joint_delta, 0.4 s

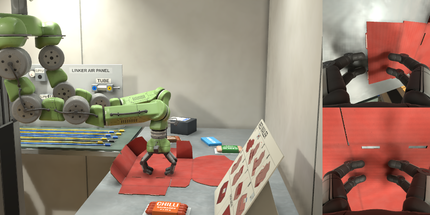R joints -14 14 59 20 143 114 -23, 582 -71 1, 1 0 -100, -100 2 -1, 47, tips 19 -31 131, 18 32 130, -18 32 130, -18 -32 131. L joints 19 16 40 44 147 137 -158, 559 282 9, -1 -33 -94, -3 -94 33, 47, tips 18 31 130, 18 -31 131, -18 -31 131, -18 31 131. Torso joints 681. Base. Camera 702 -1568 531, -7 98 -17, 100 7 -1

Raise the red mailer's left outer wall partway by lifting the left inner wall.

R499498474505513470514499t499498501i500496504m500508505r500498501 L485492501510502496518501t500500500i500500500m500500500r500500500 T499 B500500500
